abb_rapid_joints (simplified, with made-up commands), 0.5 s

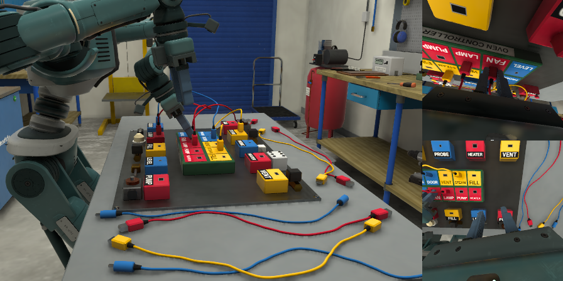R joints 105 95 -86 126 -83 97 17, 333 -398 201, 18 3 -98, 24 -97 1, 36. L joints 98 -18 -110 95 -113 81 -61, 366 -153 61, 52 0 -85, 0 100 1, 18. Torso joints 401. Base. Camera 274 -1201 336, 14 95 -27, 99 -14 0
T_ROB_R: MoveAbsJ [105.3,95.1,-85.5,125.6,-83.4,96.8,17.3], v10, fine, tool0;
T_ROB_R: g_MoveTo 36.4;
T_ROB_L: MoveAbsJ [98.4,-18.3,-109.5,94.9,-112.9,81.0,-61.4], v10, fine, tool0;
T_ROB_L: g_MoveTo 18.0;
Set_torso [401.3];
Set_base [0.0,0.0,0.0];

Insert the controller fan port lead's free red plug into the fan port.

T_ROB_R: MoveAbsJ [105.2,95.2,-85.6,125.7,-83.5,96.7,17.3], v10, fine, tool0;
T_ROB_L: MoveAbsJ [99.5,-17.9,-108.3,95.3,-111.9,81.7,-61.9], v10, fine, tool0;
T_ROB_L: g_MoveTo 33.0;
Set_base [-0.1,0.0,0.0];
